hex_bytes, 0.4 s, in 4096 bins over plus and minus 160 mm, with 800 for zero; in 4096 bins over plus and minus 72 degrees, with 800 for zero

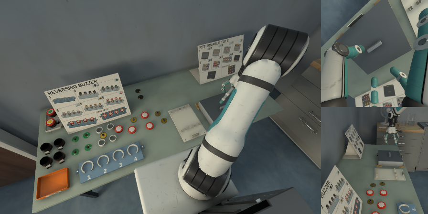R 439 686 583, 0 100 -2, -37 2 93, 79, tips 0 -48 147, 112 -36 129, 28 38 147, -28 39 147, -112 -36 129. Base. Camera 1688, 0 82 58, 100 0 0

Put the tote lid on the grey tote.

done
